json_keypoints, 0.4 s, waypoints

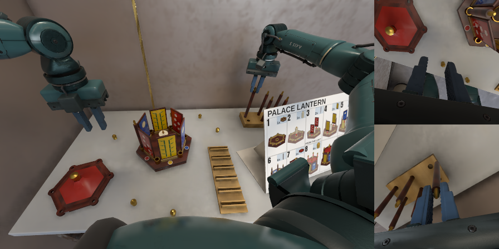R 470 -567 214, -1 0 -100, 74 67 -1, 13. L 475 50 259, 0 1 -100, -31 -95 -1, 28. Base. Head -28 43. Camera 103 -39 527, 65 -34 -68, -46 -89 0
{"right": {"points": [470.9, -566.5, 333.5, 458.0, -578.1, 213.7, 482.1, -556.2, 213.4]}, "left": {"points": [475.1, 48.9, 379.2, 467.3, 27.5, 259.0, 481.9, 72.8, 259.4]}, "base": [0.0, 0.0, 0.000], "head": [-0.482, 0.742]}

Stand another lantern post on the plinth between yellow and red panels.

{"right": {"points": [522.3, -426.8, 351.3, 513.9, -433.9, 231.4, 528.7, -420.4, 231.2]}, "left": {"points": [475.1, 49.0, 379.2, 467.3, 27.6, 259.0, 481.9, 72.9, 259.4]}, "head": [-0.481, 0.742]}
